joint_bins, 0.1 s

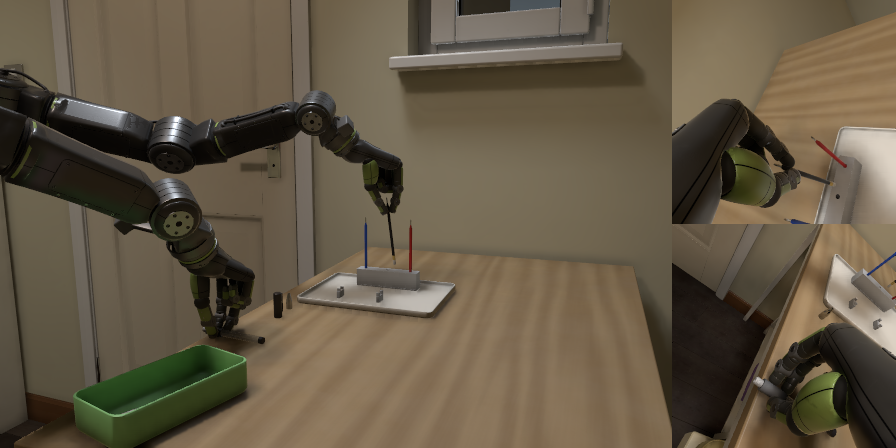R joints 86 2 -118 61 -52 32 139, 521 109 16, -1 0 -100, 17 98 0, 8, tips 15 35 124, 23 59 125, 6 58 125, -10 42 57, -22 41 52. L joints 70 28 -38 45 19 -66 38, 724 423 160, 13 9 -99, -83 -54 -16, 0, tips 15 -39 124, 16 -55 125, 7 -43 68, -10 -41 60, -21 -40 55. Torso joints 367. Base. Camera 929 -666 317, -27 95 -17, 96 27 -2

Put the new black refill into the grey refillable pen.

128 128 128 128 128 128 128 0 128 128 128 128 128 128 128 128 128 128 128 128 128 128 128 129 128 128 127 128 127 127 0 128 128 128 128 128 128 128 128 128 128 128 128 128 128 128 128 128 128 128
